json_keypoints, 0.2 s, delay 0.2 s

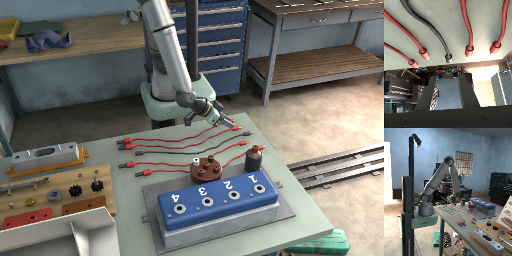R 375 166 86, 3 77 -64, -100 4 0, 30. Base. Camera 1272 -255 819, -76 23 -61, 29 96 -1
{"arm": {"points": [370.8, 73.7, 162.9, 399.7, 164.8, 86.1, 350.1, 166.9, 86.0]}, "base": [0.0, 0.0, 0.000]}

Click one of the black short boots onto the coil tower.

{"arm": {"points": [371.4, 129.3, 116.4, 397.9, 220.6, 39.6, 351.5, 222.2, 39.5]}, "base": [0.0, 0.1, 0.000]}
